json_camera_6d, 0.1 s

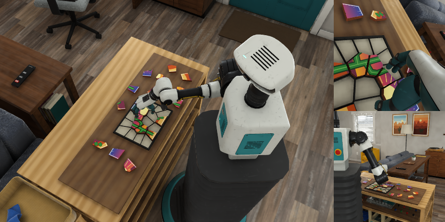R -118 13 1593, -2 53 84, -98 15 -12, 68, tips 16 5 125, 24 88 126, 7 88 125, -10 40 65, -21 39 59. Base. Camera 1428, 2 -54 -84
{"arm": {"position": [-0.118, 0.013, 1.593], "rotation": [0.193, 0.832, -0.521, -0.981, 0.150, -0.123], "gripper": 0.068, "thumb": [0.016, 0.005, 0.125], "index": [0.024, 0.088, 0.126], "middle": [0.007, 0.088, 0.125], "ring": [-0.010, 0.040, 0.065], "little": [-0.021, 0.039, 0.059]}, "base": [0.000, 0.000, 0.000]}

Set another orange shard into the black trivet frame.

{"arm": {"position": [-0.093, -0.007, 1.607], "rotation": [-0.058, 0.843, -0.535, -0.998, -0.062, 0.011], "gripper": 0.068, "thumb": [0.015, 0.005, 0.125], "index": [0.024, 0.088, 0.126], "middle": [0.007, 0.088, 0.125], "ring": [-0.010, 0.040, 0.066], "little": [-0.021, 0.039, 0.059]}, "base": [0.000, 0.000, 0.000]}
